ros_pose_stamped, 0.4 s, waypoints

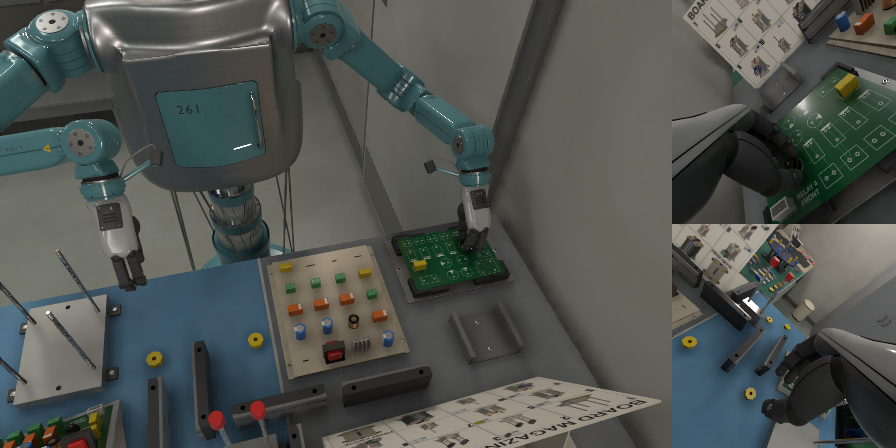R 445 -157 198, 0 0 -100, 100 0 0, 34, tips 15 23 124, 21 71 125, 4 71 125. L 395 497 26, 0 0 -100, -100 0 0, 14, tips 15 -31 124, 24 -59 125, 7 -60 126. Base. Camera 1000 47 892, -63 16 -76, 23 97 1
right_pose: {position: {x: 0.4446, y: -0.1573, z: 0.1977}, orientation: {x: -0.705, y: -0.709, z: -0.001, w: 0.000}}
right_gripper: {position: 0.0337}
right_thumb: {thumb_x: 0.0153, thumb_y: 0.0225, thumb_z: 0.1245}
right_index: {index_x: 0.0210, index_y: 0.0712, index_z: 0.1253}
right_middle: {middle_x: 0.0042, middle_y: 0.0712, middle_z: 0.1252}
left_pose: {position: {x: 0.3946, y: 0.4969, z: 0.0264}, orientation: {x: 0.709, y: -0.706, z: 0.000, w: 0.001}}
left_gripper: {position: 0.0136}
left_thumb: {thumb_x: 0.0152, thumb_y: -0.0305, thumb_z: 0.1243}
left_index: {index_x: 0.0243, index_y: -0.0586, index_z: 0.1253}
left_middle: {middle_x: 0.0068, middle_y: -0.0595, middle_z: 0.1257}
base: {forward: 0.0000, left: 0.0000, turn_left: 0.000}

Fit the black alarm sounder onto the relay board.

right_pose: {position: {x: 0.4447, y: -0.1573, z: 0.1976}, orientation: {x: -0.705, y: -0.709, z: -0.001, w: 0.000}}
right_thumb: {thumb_x: 0.0159, thumb_y: 0.0221, thumb_z: 0.1245}
right_middle: {middle_x: 0.0042, middle_y: 0.0713, middle_z: 0.1256}
left_pose: {position: {x: 0.3941, y: 0.4966, z: 0.0264}, orientation: {x: 0.709, y: -0.706, z: 0.000, w: 0.001}}
left_gripper: {position: 0.0198}
left_thumb: {thumb_x: 0.0151, thumb_y: -0.0270, thumb_z: 0.1245}
left_index: {index_x: 0.0246, index_y: -0.0622, index_z: 0.1253}
left_middle: {middle_x: 0.0067, middle_y: -0.0630, middle_z: 0.1257}
